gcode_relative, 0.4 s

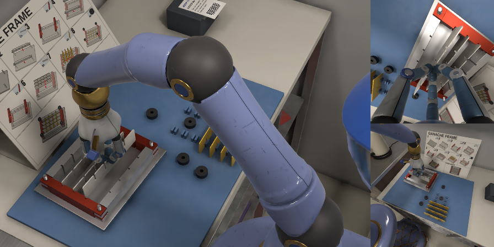R 520 -49 898, -7 2 -100, 100 -5 -7, 0, tips 0 -8 147, 6 5 146, -6 5 146. Base. Camera 6 505 1912, 31 -55 -78, -88 -48 -2

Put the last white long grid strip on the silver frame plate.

G91 G1 X0.3 Y0.0 Z-9.0
